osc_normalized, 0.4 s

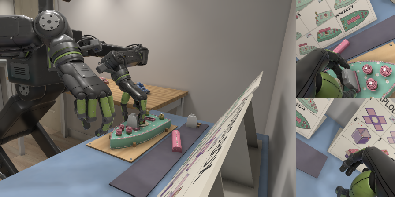R 546 -363 931, -1 0 -100, 98 -19 -1, 29, tips 15 25 124, 24 69 126, 7 69 125, -10 40 66, -21 39 59. L 501 -86 854, 2 -11 -99, -100 -3 -1, 27, tips 14 -21 124, 24 -79 126, 6 -48 120, -10 -43 57, -22 -42 51. Base. Camera 809 -706 1104, -37 90 -24, 92 39 6

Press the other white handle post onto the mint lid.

[0.000, 0.000, 0.000, 0.000, 0.000, 0.000, 0.41, 0.000, 0.000, 0.000, 0.000, 0.000, 0.000, 0.000, 0.000, 0.000, 0.000, 0.000, 0.000, 0.000, 0.000, 0.000, 0.013, 0.020, 0.177, 0.000, 0.000, 0.000, 0.00, 0.005, 0.003, 0.000, 0.000, 0.038, -0.004, -0.005, -0.116, 0.016, 0.001, 0.007, 0.037, -0.001, 0.015, 0.047, 0.000, 0.000, 0.000]
